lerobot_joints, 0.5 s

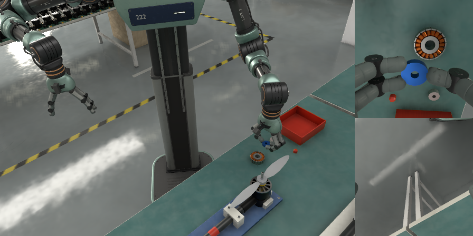R joints -19 80 136 69 -83 -45, 321 -352 294, 0 0 -100, 0 100 0, 126, tips 0 -75 146, 12 74 147, -12 74 147. L joints -3 19 100 19 -96 37, 400 332 102, 0 0 -100, -83 -56 0, 20, tips 0 22 129, 12 -15 130, -12 -15 131. Torso joints 889. Base. Camera 1121 47 868, -77 -3 -64, 4 99 -10
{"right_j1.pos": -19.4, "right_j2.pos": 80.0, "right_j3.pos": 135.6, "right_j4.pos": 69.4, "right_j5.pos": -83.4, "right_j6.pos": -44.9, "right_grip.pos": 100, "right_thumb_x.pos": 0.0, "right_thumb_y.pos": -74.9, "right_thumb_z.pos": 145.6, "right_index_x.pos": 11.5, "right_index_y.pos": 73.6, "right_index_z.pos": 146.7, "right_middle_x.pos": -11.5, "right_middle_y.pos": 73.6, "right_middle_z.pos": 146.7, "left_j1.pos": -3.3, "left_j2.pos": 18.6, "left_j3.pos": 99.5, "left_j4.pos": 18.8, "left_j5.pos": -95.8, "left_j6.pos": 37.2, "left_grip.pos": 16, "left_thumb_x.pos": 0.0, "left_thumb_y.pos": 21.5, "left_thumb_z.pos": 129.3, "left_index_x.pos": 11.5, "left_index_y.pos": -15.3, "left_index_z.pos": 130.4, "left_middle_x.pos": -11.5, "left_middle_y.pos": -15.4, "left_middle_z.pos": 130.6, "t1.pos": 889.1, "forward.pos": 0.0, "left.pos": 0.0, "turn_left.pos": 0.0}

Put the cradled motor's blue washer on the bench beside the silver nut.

{"right_j1.pos": -19.2, "right_j2.pos": 79.7, "right_j3.pos": 135.5, "right_j4.pos": 69.3, "right_j5.pos": -83.7, "right_j6.pos": -45.1, "right_grip.pos": 100, "right_thumb_x.pos": 0.0, "right_thumb_y.pos": -74.9, "right_thumb_z.pos": 145.6, "right_index_x.pos": 11.5, "right_index_y.pos": 73.6, "right_index_z.pos": 146.8, "right_middle_x.pos": -11.5, "right_middle_y.pos": 73.6, "right_middle_z.pos": 146.8, "left_j1.pos": -16.2, "left_j2.pos": 23.1, "left_j3.pos": 95.8, "left_j4.pos": 22.7, "left_j5.pos": -79.4, "left_j6.pos": 36.5, "left_grip.pos": 4, "left_thumb_x.pos": 0.0, "left_thumb_y.pos": 17.3, "left_thumb_z.pos": 127.2, "left_index_x.pos": 11.5, "left_index_y.pos": -11.2, "left_index_z.pos": 128.4, "left_middle_x.pos": -11.5, "left_middle_y.pos": -10.8, "left_middle_z.pos": 128.2, "t1.pos": 889.1, "forward.pos": 0.0, "left.pos": -0.1, "turn_left.pos": 0.0}
